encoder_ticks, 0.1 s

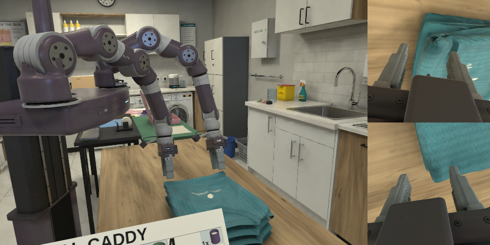R joints -68 77 21 56 -16 38 57, 258 190 912, 9 -22 -97, 39 -89 24, 60. L joints 22 65 35 64 56 25 -53, 461 272 914, 14 -32 -94, 37 -86 35, 60. Torso joints 950. Base. Camera 449 -760 1346, -12 97 -22, 99 12 -4
1279,2920,2283,2681,1866,2481,2700,60,2304,2789,2450,2782,2686,2328,1447,60,950,0,0,2048

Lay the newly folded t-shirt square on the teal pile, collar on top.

1291,2840,2312,2748,1913,2419,2652,75,2313,2740,2447,2828,2657,2337,1468,75,950,0,0,2048
